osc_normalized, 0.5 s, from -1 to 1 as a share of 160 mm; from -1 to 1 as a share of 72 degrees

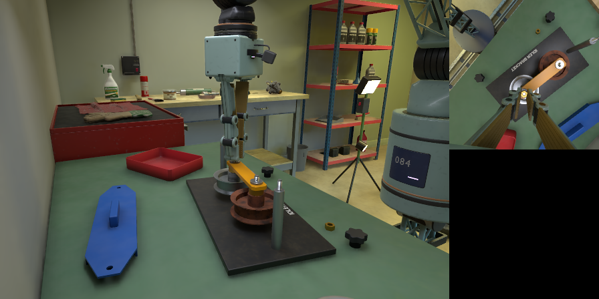R 802 -4 126, 0 0 -100, 84 54 0, 15. Camera 1119 573 314, -43 -86 -28, -89 45 0

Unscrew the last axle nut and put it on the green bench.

[-0.003, 0.001, 0.001, 0.000, -0.001, 0.614, 1.00]
